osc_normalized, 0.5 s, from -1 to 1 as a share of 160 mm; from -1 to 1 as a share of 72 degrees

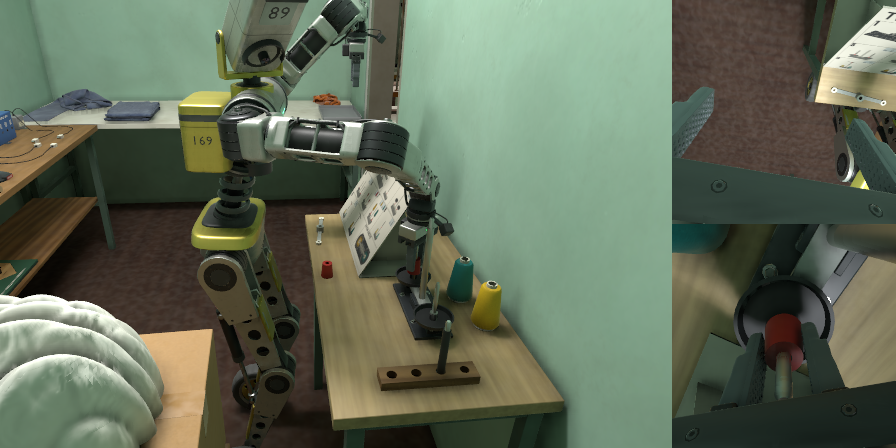R 449 -141 84, -1 0 -100, -67 -74 0, 30. L 314 463 436, 0 0 -100, 0 -100 0, 110. Base. Camera 218 -1150 689, 2 90 -44, 100 -2 2

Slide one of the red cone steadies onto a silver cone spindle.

[-0.001, 0.000, -0.004, 0.000, 0.000, 0.000, 0.10, 0.000, 0.000, 0.000, 0.000, 0.000, 0.000, -1.00, 0.000, 0.000, 0.000]
